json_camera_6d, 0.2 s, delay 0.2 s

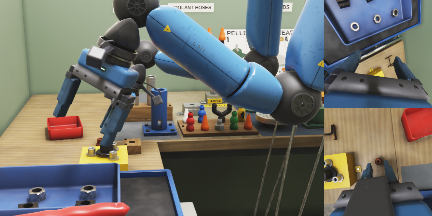R -150 54 1196, -47 87 17, -15 -27 95, 36. L -135 28 773, -42 88 22, -83 -47 30, 94. Base. Camera 438, 0 -96 -27
{"right": {"position": [-0.150, 0.054, 1.196], "rotation": [-0.873, -0.420, -0.250, -0.145, -0.266, 0.953], "gripper": 0.036}, "left": {"position": [-0.135, 0.028, 0.773], "rotation": [-0.366, 0.056, -0.929, -0.832, -0.468, 0.299], "gripper": 0.094}, "base": [0.000, 0.000, 0.000]}

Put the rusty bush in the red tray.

{"right": {"position": [-0.160, 0.071, 1.200], "rotation": [-0.872, -0.420, -0.250, -0.145, -0.266, 0.953], "gripper": 0.036}, "left": {"position": [-0.135, 0.028, 0.773], "rotation": [-0.366, 0.055, -0.929, -0.832, -0.468, 0.299], "gripper": 0.094}, "base": [0.000, 0.000, 0.000]}
